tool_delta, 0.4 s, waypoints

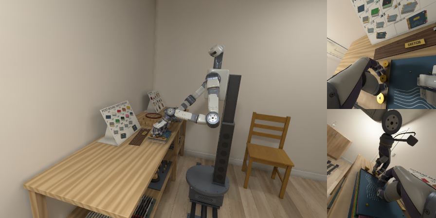R 26 541 1329, -32 74 -58, -36 -67 -65, 9, tips 15 38 122, 24 61 125, 7 61 125, -10 40 66, -21 39 59. L -21 532 1217, 0 100 0, 96 0 29, 25, tips 15 -27 124, 24 -67 126, 6 -67 126, -10 -40 66, -21 -39 59. Base. Camera 590, 1 25 97, 100 -5 0

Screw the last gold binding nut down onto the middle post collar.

R497488509502499500534t498466504i500500500m500500500r500500500l500500500 L500498502500500392491t500498500i500506500m501506500r500500500l500500500 B500500500
